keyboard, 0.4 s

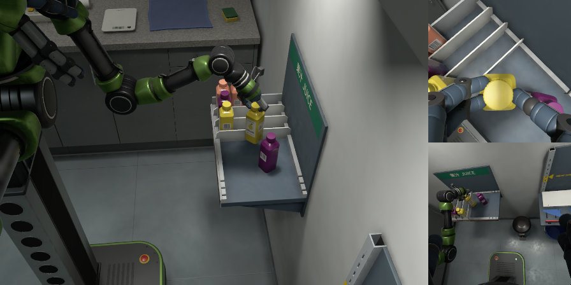R -235 386 590, 61 75 26, 20 17 -97, 126, tips 0 -75 146, 12 74 147, -12 74 147. L 139 948 1061, 30 90 31, 71 0 -70, 23, tips 0 20 144, 12 -20 146, -12 -20 146. Base. Camera 2090, 0 73 69, 100 0 0

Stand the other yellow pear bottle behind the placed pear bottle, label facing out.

L> d10 r13 w36 i1 e16 j1 x15
